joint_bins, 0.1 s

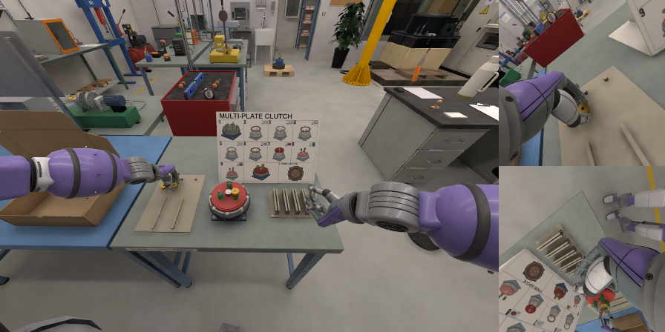R joints 89 57 -108 128 49 -44 -125, 410 -91 1021, 75 57 -33, -36 -6 -93, 14, tips 14 23 124, 24 50 125, 7 52 125, -10 43 56. L joints 76 72 -108 90 37 -28 70, 439 436 885, 0 0 -100, -97 -22 1, 19, tips 16 -30 124, 24 -64 125, 6 -64 125, -10 -40 61. Torso joints 539. Base. Head 14 45. Camera 83 19 1437, 69 17 -70, 24 -97 0

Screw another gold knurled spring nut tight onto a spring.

128 128 128 128 128 128 128 36 128 128 128 128 128 128 128 128 128 128 128 128 132 131 131 136 130 118 128 11 128 128 128 128 128 128 128 128 128 128 128 128 128 128 128 128 128 128
